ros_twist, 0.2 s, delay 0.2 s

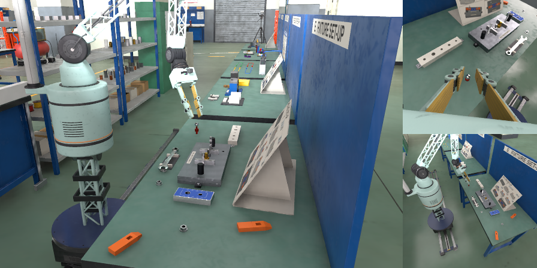R -52 -595 112, -54 -30 -79, -49 87 0, 38. Base. Camera -1640 -615 586, 94 -1 -35, -1 -100 0

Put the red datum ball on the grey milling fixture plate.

twist: {linear: {x: -0.004, y: -0.001, z: -0.045}, angular: {x: -0.02, y: -0.01, z: -0.01}}
gripper: {position: 0.038}
cmd_vel: {linear: {x: 0.000, y: 0.000}, angular: {z: 0.00}}
